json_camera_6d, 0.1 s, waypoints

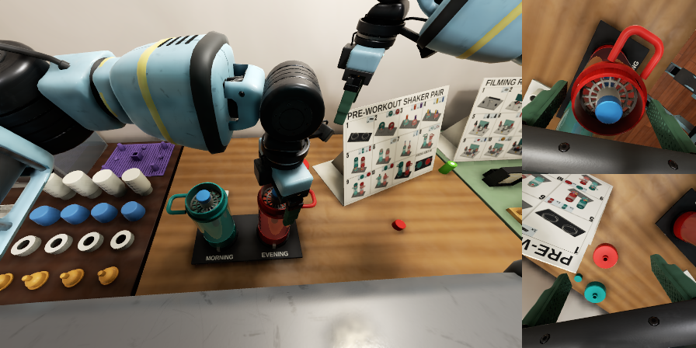R 198 -155 401, 0 63 77, -52 66 -54, 98. L 35 48 365, 0 64 77, 32 73 -60, 99. Base. Camera 518, 0 -63 -77
{"right": {"position": [0.198, -0.155, 0.401], "rotation": [0.852, 0.403, -0.333, -0.523, 0.662, -0.537], "gripper": 0.098}, "left": {"position": [0.035, 0.048, 0.365], "rotation": [0.947, -0.249, 0.203, 0.322, 0.729, -0.604], "gripper": 0.099}, "base": [0.000, 0.000, 0.000]}

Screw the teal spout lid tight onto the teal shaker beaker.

{"right": {"position": [0.198, -0.154, 0.401], "rotation": [0.856, 0.394, -0.335, -0.517, 0.662, -0.542], "gripper": 0.098}, "left": {"position": [0.035, 0.039, 0.354], "rotation": [0.948, -0.245, 0.203, 0.318, 0.736, -0.597], "gripper": 0.099}, "base": [-0.001, 0.000, 0.000]}
